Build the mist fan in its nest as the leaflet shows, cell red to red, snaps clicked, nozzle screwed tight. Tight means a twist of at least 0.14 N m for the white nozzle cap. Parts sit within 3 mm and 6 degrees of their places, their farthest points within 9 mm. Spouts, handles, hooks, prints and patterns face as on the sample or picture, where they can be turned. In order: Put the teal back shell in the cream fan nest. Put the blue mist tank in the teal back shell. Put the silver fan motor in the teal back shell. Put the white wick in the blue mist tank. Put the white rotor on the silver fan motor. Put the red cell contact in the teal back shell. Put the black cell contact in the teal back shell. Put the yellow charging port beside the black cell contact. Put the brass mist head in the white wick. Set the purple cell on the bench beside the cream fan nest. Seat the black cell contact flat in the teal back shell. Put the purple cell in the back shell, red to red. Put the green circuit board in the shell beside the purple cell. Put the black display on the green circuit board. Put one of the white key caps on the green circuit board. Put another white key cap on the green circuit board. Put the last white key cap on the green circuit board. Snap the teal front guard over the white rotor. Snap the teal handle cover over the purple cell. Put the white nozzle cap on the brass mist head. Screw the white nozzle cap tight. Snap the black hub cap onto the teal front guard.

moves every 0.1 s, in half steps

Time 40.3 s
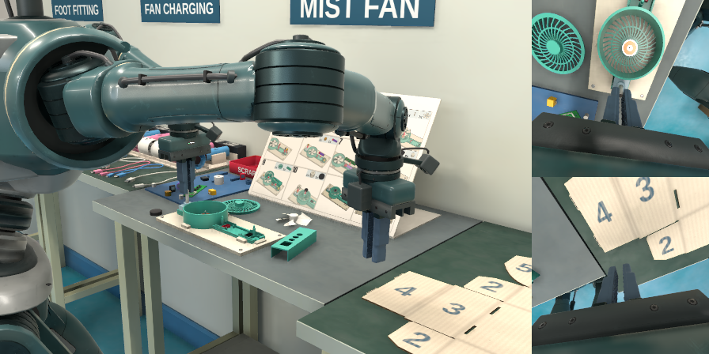C516 R541590456500600500552500415010e508517391 L455597564501600500429501430007e399517608

L500512500
L500512500
L500510500
L500510500
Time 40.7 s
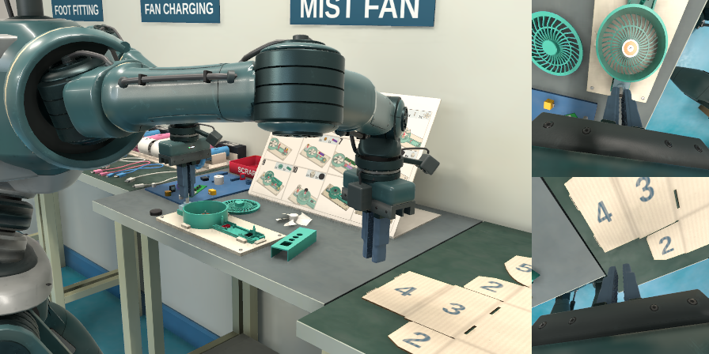C516 R541590456500600500552500415010e508517391 L455599564501600500429501430007e400518608

L500510500
L500512500
L500510500
L500510500
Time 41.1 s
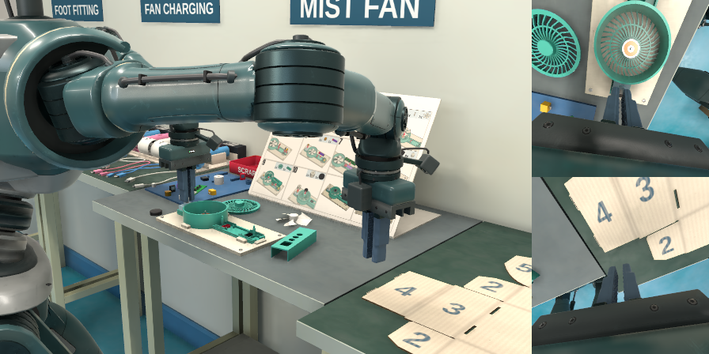C516 R541590456500600500552500415010e508517391 L455602564501600500429501430007e400519608

hold
hold
hold
L500500500500500500508
hold
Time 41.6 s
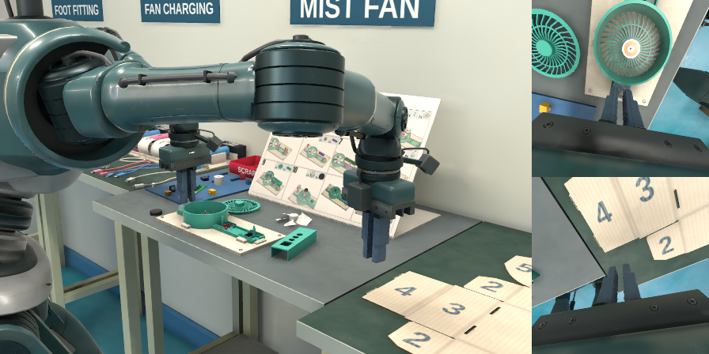C516 R541590456500600500552500415010e508517391 L455602564501600500429501430014e400520608

hold
hold
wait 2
L500490500
L500478500
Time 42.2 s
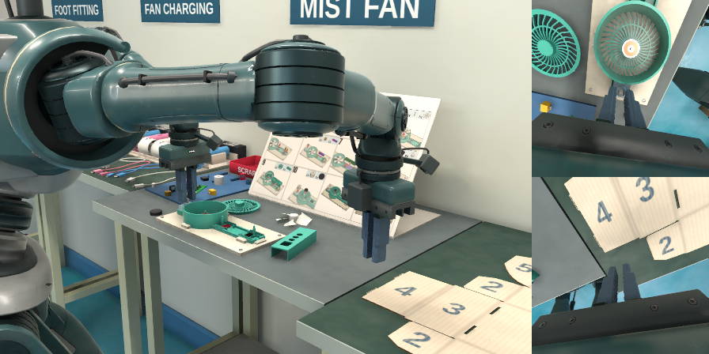C516 R541590456500600500552500415010e508517391 L455601564501600500429501430015e400519608

L516472499
L540476497
L566484492500500500517
L586490489
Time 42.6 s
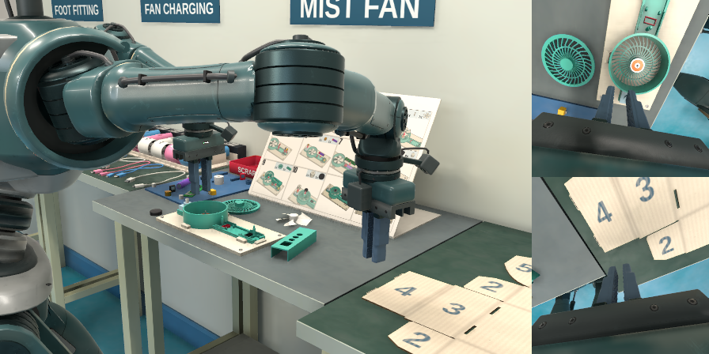C516 R541590456500600500552500415010e508517391 L463596563501600500429501430021e406517607

L598494489e583494471
L600496489e583496465
L602498489e579500461
L600502489
